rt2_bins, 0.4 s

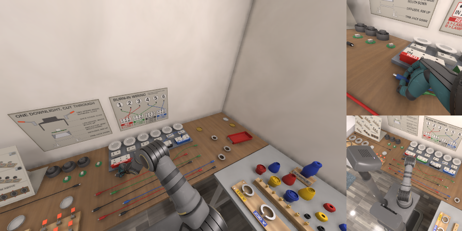R 539 278 -2, -4 54 -84, 100 6 0, 0, tips 15 31 89, 15 49 90, 5 38 53. Base. Camera 20 122 756, 75 -34 -57, -42 -91 0

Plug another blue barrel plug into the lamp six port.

0 128 128 141 128 128 128 255 128 128 128 128 127 128 128 128 128 128 128 128
